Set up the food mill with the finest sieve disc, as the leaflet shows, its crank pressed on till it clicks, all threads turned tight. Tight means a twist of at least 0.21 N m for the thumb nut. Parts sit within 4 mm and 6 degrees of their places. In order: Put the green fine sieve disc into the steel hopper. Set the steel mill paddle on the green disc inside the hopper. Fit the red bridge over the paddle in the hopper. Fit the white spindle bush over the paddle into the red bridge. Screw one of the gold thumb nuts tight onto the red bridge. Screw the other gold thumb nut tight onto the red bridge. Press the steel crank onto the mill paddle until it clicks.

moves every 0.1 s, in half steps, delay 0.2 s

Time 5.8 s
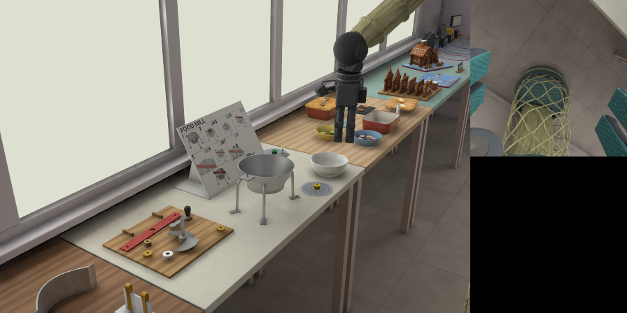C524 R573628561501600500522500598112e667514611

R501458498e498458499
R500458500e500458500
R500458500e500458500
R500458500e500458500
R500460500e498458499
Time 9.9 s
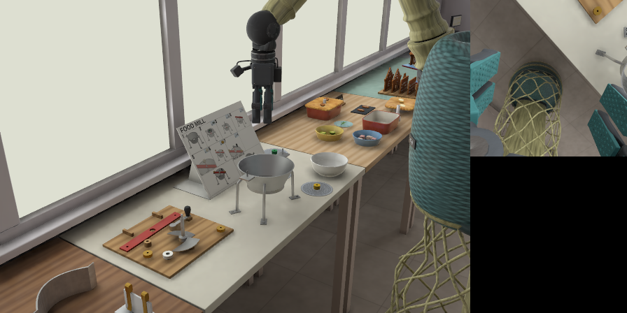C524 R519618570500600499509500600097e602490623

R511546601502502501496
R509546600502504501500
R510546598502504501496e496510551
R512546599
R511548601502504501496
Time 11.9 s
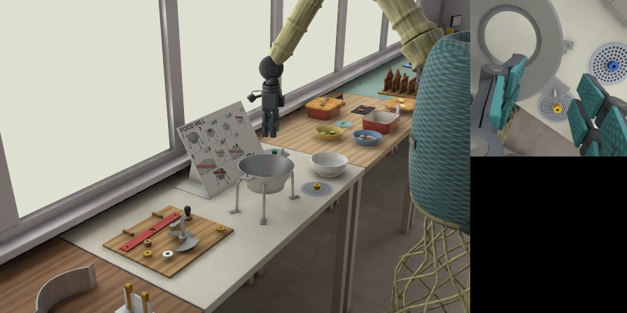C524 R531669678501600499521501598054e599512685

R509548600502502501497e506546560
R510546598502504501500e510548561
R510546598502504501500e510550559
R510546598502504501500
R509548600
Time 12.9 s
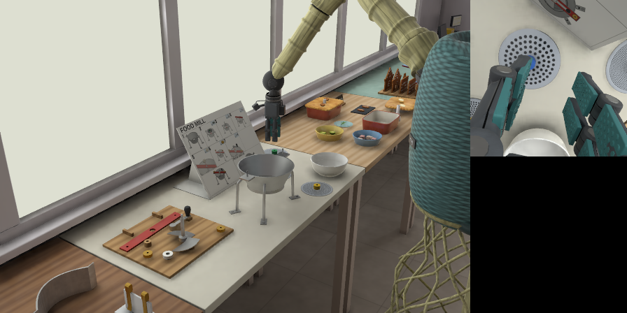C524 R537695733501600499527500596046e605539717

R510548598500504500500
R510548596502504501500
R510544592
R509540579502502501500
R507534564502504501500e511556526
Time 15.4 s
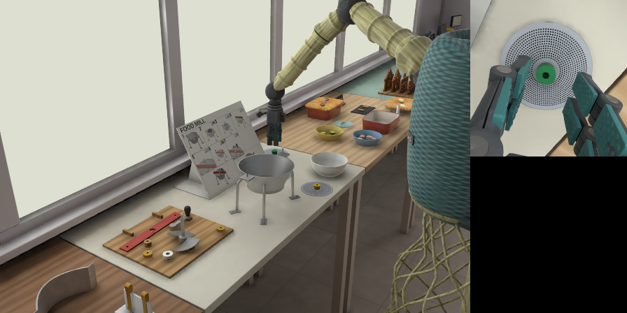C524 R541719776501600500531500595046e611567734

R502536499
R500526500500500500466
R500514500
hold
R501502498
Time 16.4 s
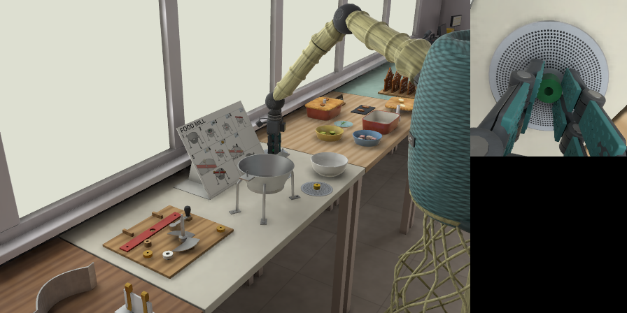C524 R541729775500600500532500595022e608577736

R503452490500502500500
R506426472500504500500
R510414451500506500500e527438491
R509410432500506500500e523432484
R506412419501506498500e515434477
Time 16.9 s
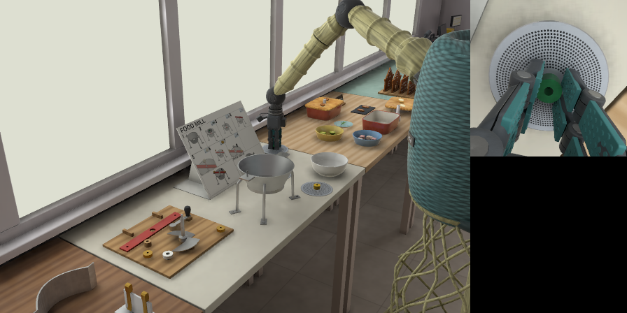C524 R542721774500600499533501594021e611568734

R503420409501506498500
R498426404501506498500
R497432399499506498500
R494436396499506498500
R490444395500506500500
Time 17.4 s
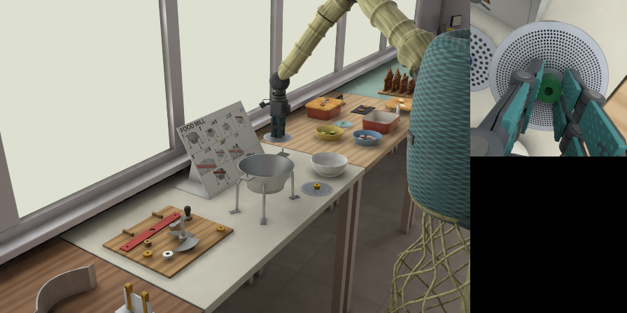C524 R544700755499600500539500592021e612543722

R487452397500506500500e498474479
R484458400498506499500e499480483
R486462403498506499500e493482479
R485468406498508499500
R484474410498508499500
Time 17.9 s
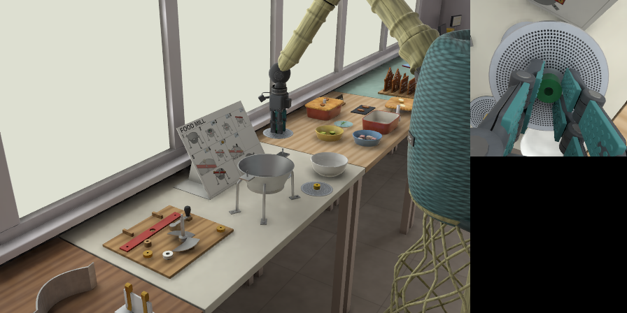C524 R542686731500600501544500590021e607526706

R483480414496506499500
R483486412496506499500
R480482401498506499500e471474440
R477478390500506500500
R476480385500506500500
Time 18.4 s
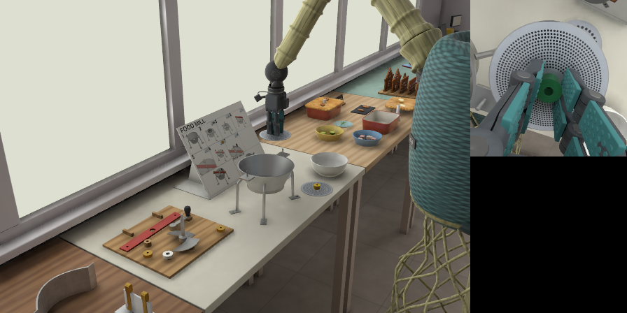C524 R537678702500600500550500587021e599517692

R474484387500506500500
R473490395500506500500
R473496405498508501500
R477502419498506501500e470496450
R481502428498504501500
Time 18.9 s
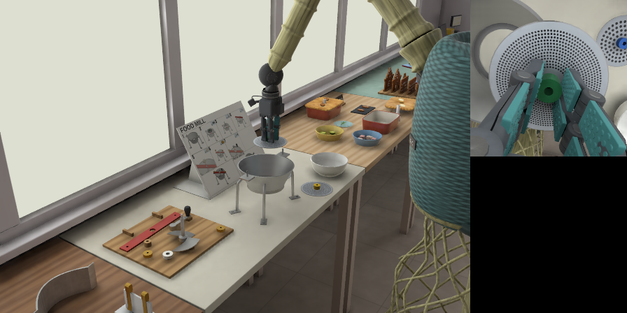C524 R529674672501600501555499584021e589511671

R485502442500504500500
R490502460
R495502480
hold
hold
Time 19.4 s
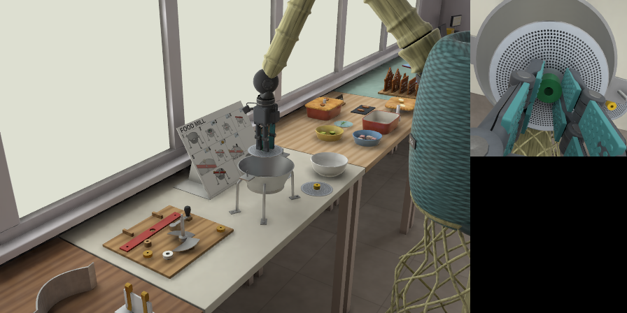C524 R525675655500600500558499581021e581510659

R500498500
hold
hold
R500498500
R500498500
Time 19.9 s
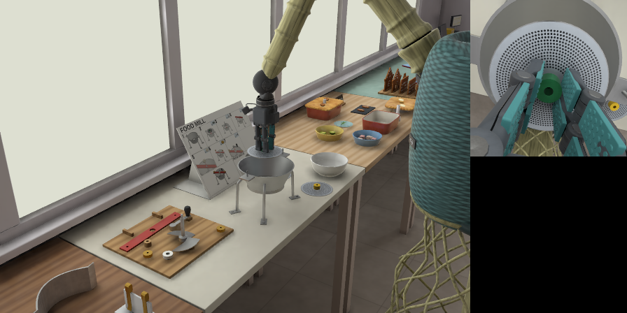C524 R524675655500600500558500581021e581510659

hold
hold
hold
hold
R500498500
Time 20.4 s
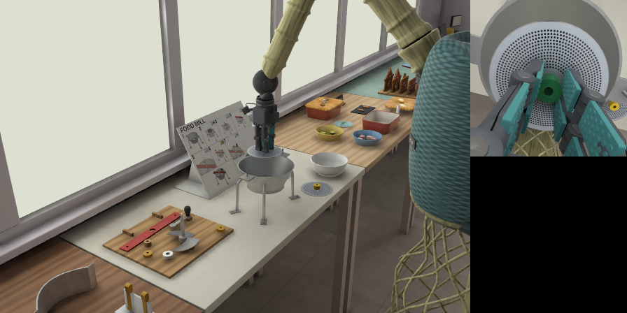C524 R524675655500600500558500581021e581510659

hold
hold
hold
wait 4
R502518499
R507542498
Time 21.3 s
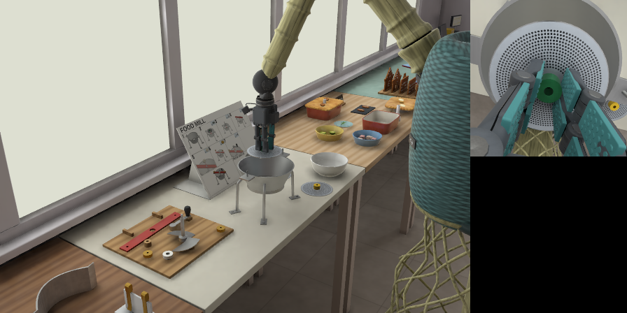C524 R524675655500600500558500581021e581510659

R506570500
R502586501
R502588501
R502580499
R501564498
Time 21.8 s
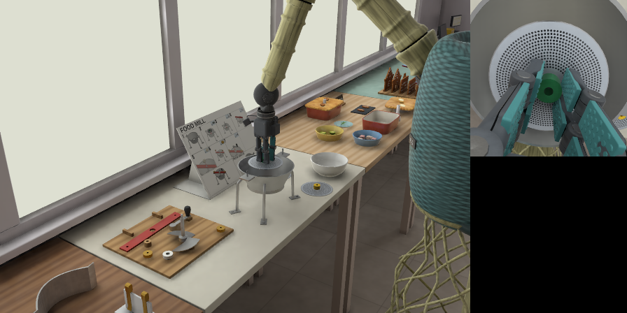C524 R525688655500600500558500581021e571519658

R501548498
R500534500
R500524500
R502518499
R501516498
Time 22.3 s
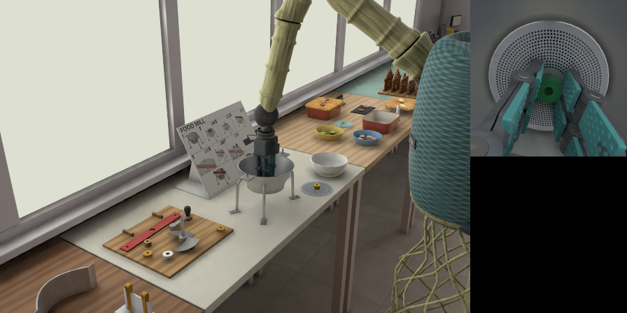C524 R525704655500600500558500581021e560531656

R500510500
hold
R500502500
hold
R500502500500500500524
hold
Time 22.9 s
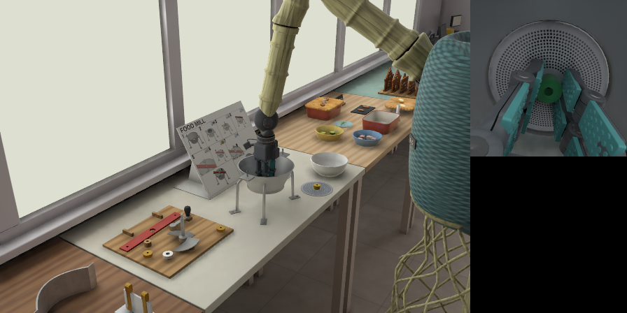C524 R525708655500600500558500581021e557534656

R500500500
hold
hold
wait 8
R502476501
R500450500
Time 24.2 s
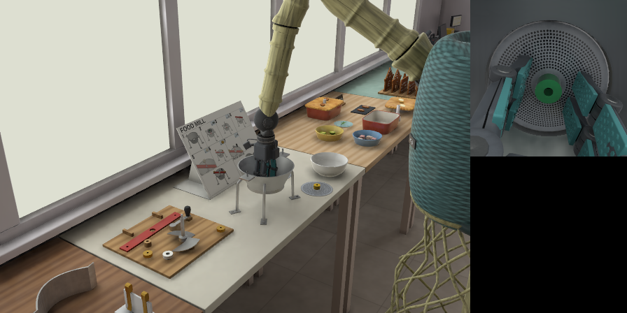C524 R525708655500600500558500581046e557534656

R499420498500496500500e555440518
R496404491500492500500e567432519
R483400481500488500500e564434508
R464410465500484500500e549450497
R442432446500482500500e523472486
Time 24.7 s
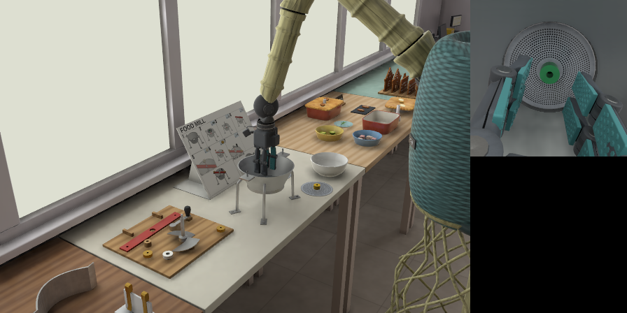C524 R525693654500600500556500583046e568522658

R431454435501482498497e498494477
R425476427499482498500e477512471
R420490423498482499500e465522469
R420502423499482502500e457530467
R421508426499482502500
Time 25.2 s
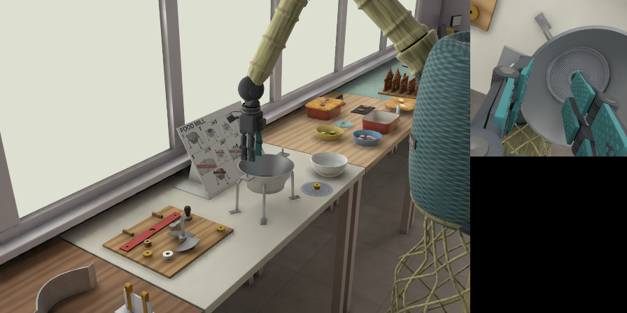C524 R512677642501600500544500590043e572516653

R421516426499482502500
R421520426500482500497
R423524426500482500500
R423526426499482502500
R423528426499482502500
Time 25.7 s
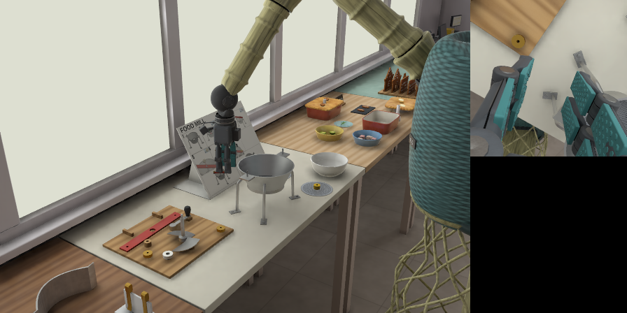C524 R489679620501600500526500596043e559527643

R425530427499482502500
R426534429499482502500
R428536432499482502500e457570469
R436534440499486502500
R448530450499488502500
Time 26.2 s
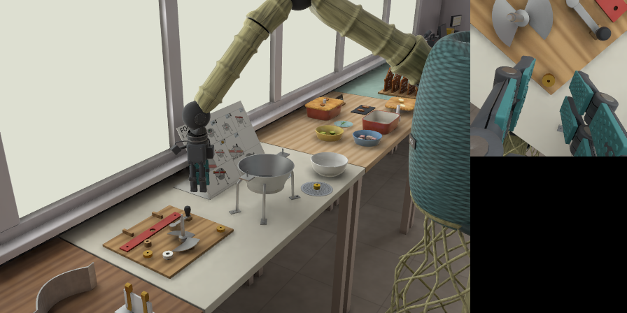C524 R468687601501600500510500600040e546543632

R462524464499490502500
R477518477499494502500
R490510491
R496504499499498502500
hold
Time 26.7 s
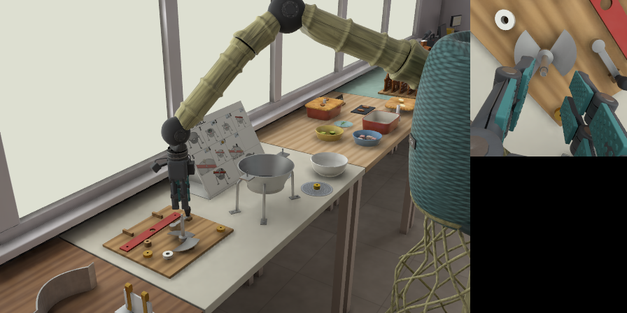C524 R455695589501600500499500600040e538557625

hold
R504520495
R506542493
R505558495
R501562498
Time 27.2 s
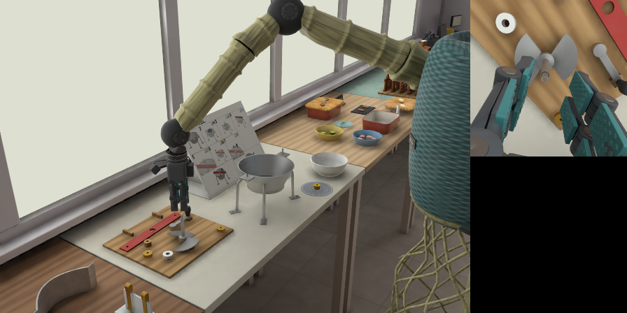C524 R455697588500600500499500600040e538559625

R501560498
R501554498
R500540500
R500528500500500500460
R500514500
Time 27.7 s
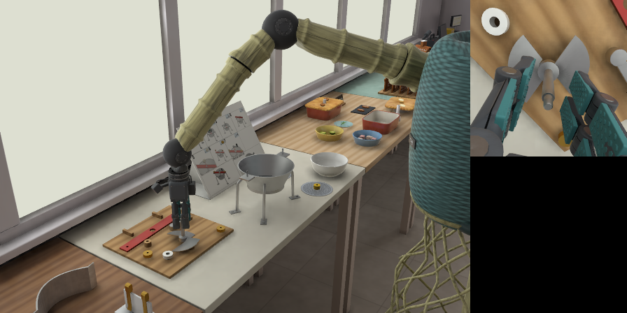C524 R456712587501600500499500600040e534569622

R502506501
hold
R500500500
hold
hold
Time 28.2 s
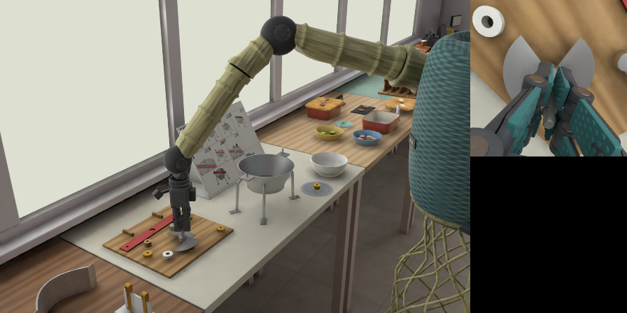C524 R456717587501600500499500600005e533572622

R502480501
R505460505e511466511
R518436517e520442526
R533422530e530424535
R543414541e536414541
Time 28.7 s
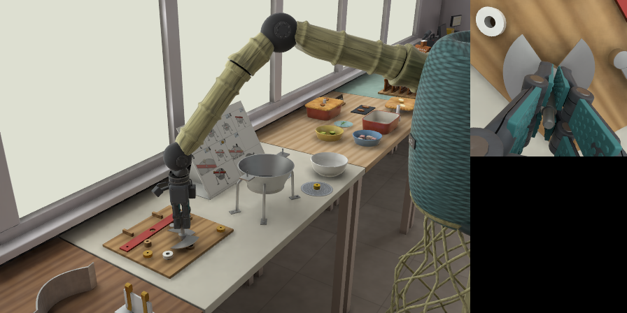C524 R456713588500600500499500600004e534569623

R549416547
R552418550
R556420553
R557424555
R559426558
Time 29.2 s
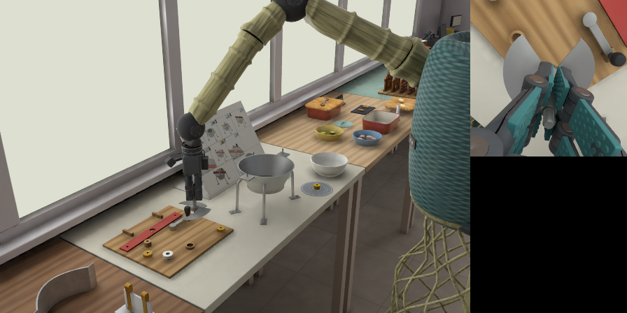C524 R467692599500600500498500600004e544547633

R560430560
R561434563e562436559
R565440566
R568444567
R570450567
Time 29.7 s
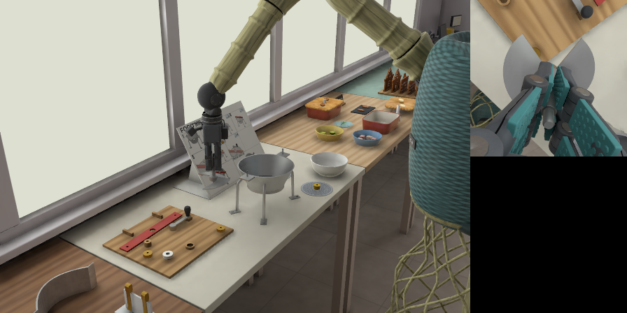C524 R481675613500600500498500600004e560527646

R572458570
R573470574
R575482575e564472560
R575502575e555482557
R573522574
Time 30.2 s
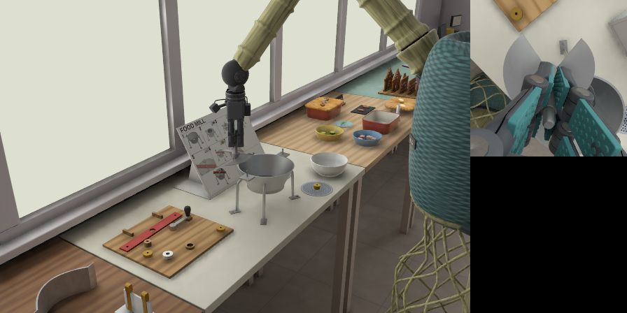C524 R501661633500600500499500600004e578514660

R565544566
R556560553
R539566538
R525564524
R512560510
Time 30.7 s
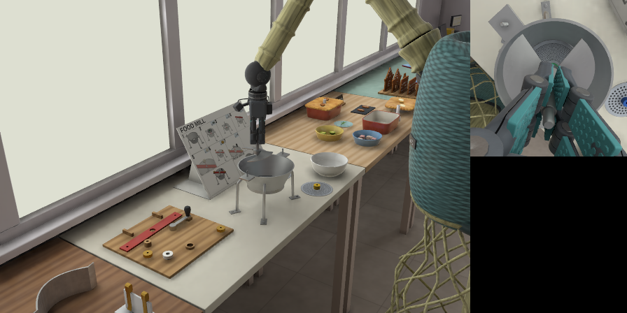C524 R518667650500600499499501600004e586513672

R503556503
R498546499
R501532498
R502516499
hold
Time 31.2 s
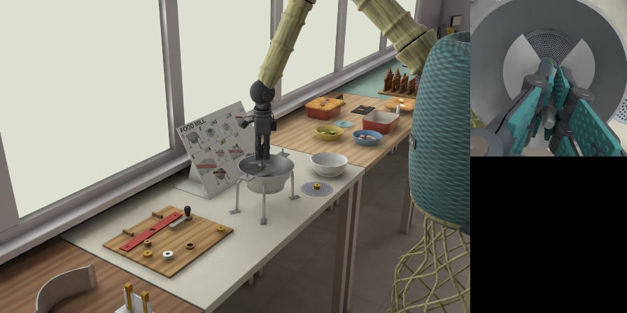C524 R522685655501600500498500600004e576520670

hold
hold
hold
R506504500500494500500
R513510499500488500500
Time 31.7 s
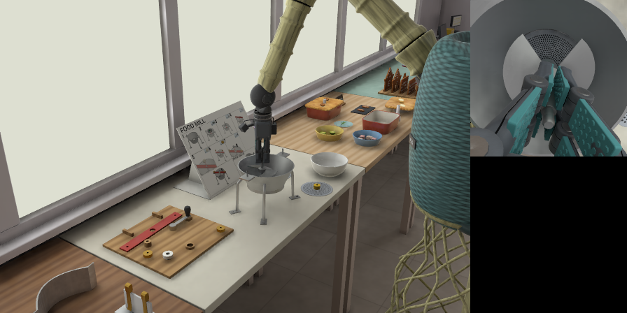C524 R522687655501600500498500600004e575521670

R515516498499486502500
R513518499500488500500e493512510
R506518500500492500500
R502516501
R500516500
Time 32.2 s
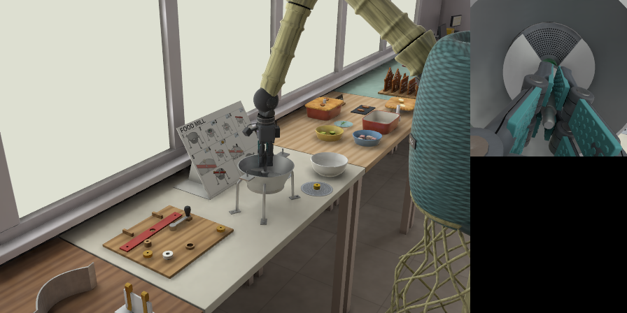C524 R525691655500600500489500599004e573523671

R501514498
R501514498
R500512500
R500506500
hold
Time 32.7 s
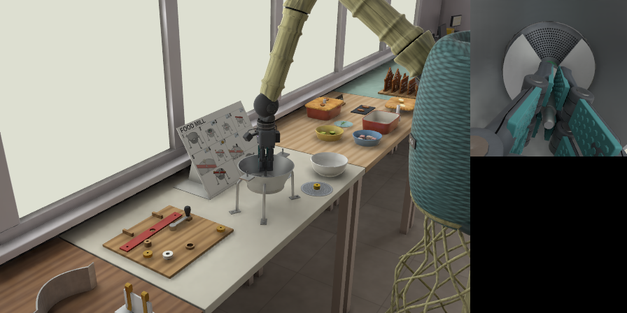C524 R525696655500600500488501599004e570526670

hold
R500500500500500500534
R500498500
hold
hold
hold
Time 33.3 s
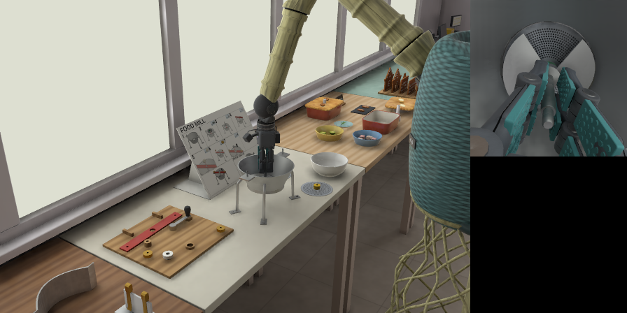C524 R525696655500600500488500599024e570527670

hold
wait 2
R501476498
R501450498
R501432498
R502428499
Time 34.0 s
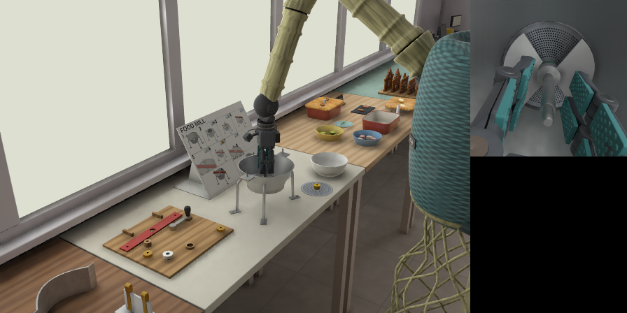C524 R525694655500600500488500599040e571525670

R491438493500496500500
R473452484501492498503
R444470472501486498503e497510510
R418482458500482500500e474526505
R405498453500480500500
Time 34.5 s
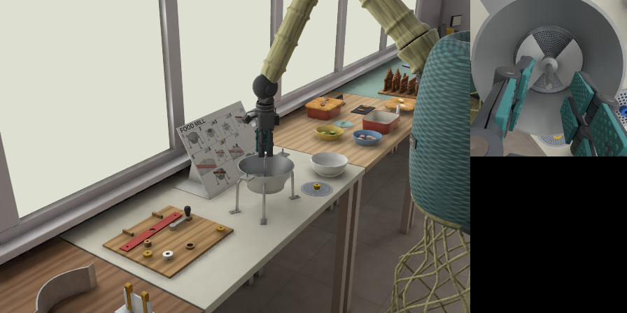C524 R523678653500600500485500599043e582517673

R402508450500478500500
R402518450500478500500
R402522450499478502503
R404530450499478502500
R404534450499478502500e438570478
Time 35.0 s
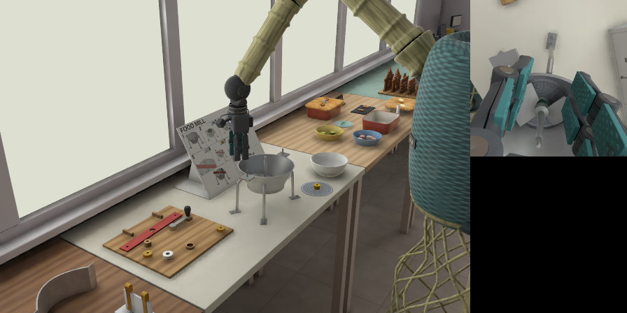C524 R499677642501600500467500594043e570527671

R405540453499478502500
R407544453499476502503
R409546454499476502500
R409550454499478502500
R411554454501478502500
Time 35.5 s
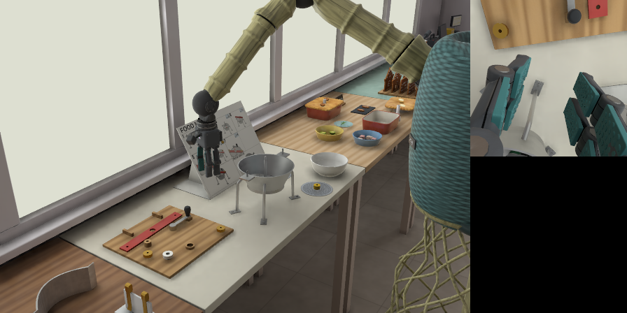C524 R473687629501600500448501586049e553546664

R413558455501478502500
R415560455499478502500e453600460
R416562458499478504500e456606458
R420566461499478504500e460610451
R422566459501478502500e466612443
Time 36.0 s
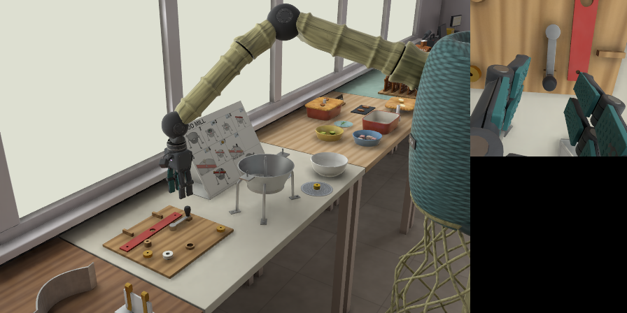C524 R452699618502600500433501575049e538570653

R433562465501480502500
R446556470501484502500
R462544481501488504500
R474530489501492504500
R487514494499496502500
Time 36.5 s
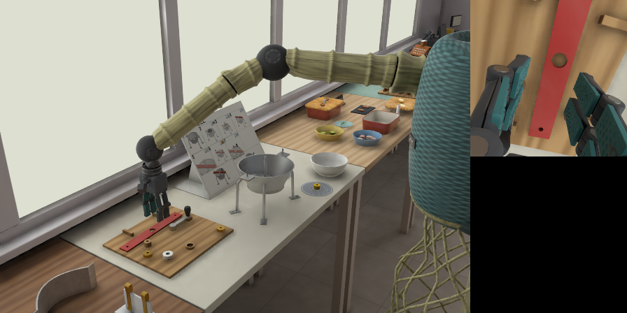C524 R431717607502600500420502560049e530599639

hold
hold
hold
R501518498501498502500
R501534498
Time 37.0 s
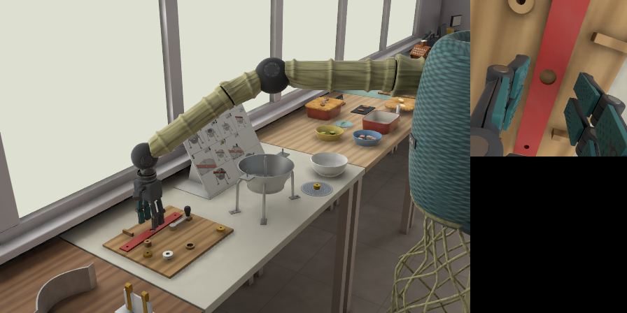C524 R427721606501600500418501557049e529606635

R501536498
R498524499500500500471
R500514500
R502506501
hold
